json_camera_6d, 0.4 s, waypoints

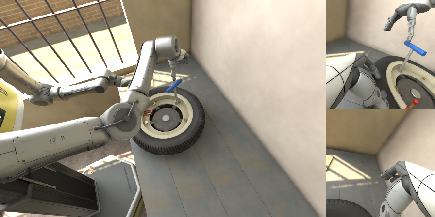R 73 -200 825, 13 58 80, 40 -77 50, 104, tips 8 -16 130, 24 113 135, 6 117 133, -12 117 129. L -103 -76 897, 62 78 6, -72 60 -34, 19, tips 16 -26 121, 18 -75 123, 7 -47 80, -11 -44 71. Base. Camera 768, -12 -59 -80
{"right": {"position": [0.073, -0.200, 0.825], "rotation": [-0.909, -0.253, 0.333, 0.397, -0.772, 0.497], "gripper": 0.104, "thumb": [0.008, -0.016, 0.130], "index": [0.024, 0.113, 0.135], "middle": [0.006, 0.117, 0.133], "ring": [-0.012, 0.117, 0.129]}, "left": {"position": [-0.103, -0.076, 0.897], "rotation": [0.300, -0.162, -0.940, -0.723, 0.604, -0.335], "gripper": 0.019, "thumb": [0.016, -0.026, 0.121], "index": [0.018, -0.075, 0.123], "middle": [0.007, -0.047, 0.080], "ring": [-0.011, -0.044, 0.071]}, "base": [0.000, 0.000, 0.000]}

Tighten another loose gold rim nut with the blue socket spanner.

{"right": {"position": [0.053, -0.143, 0.772], "rotation": [-0.814, -0.399, 0.422, 0.567, -0.702, 0.431], "gripper": 0.104, "thumb": [0.008, -0.014, 0.131], "index": [0.025, 0.118, 0.132], "middle": [0.007, 0.117, 0.133], "ring": [-0.012, 0.117, 0.129]}, "left": {"position": [-0.102, -0.071, 0.899], "rotation": [0.301, -0.154, -0.941, -0.724, 0.606, -0.330], "gripper": 0.022, "thumb": [0.016, -0.023, 0.123], "index": [0.018, -0.075, 0.123], "middle": [0.007, -0.047, 0.080], "ring": [-0.011, -0.044, 0.070]}, "base": [0.000, 0.000, 0.000]}
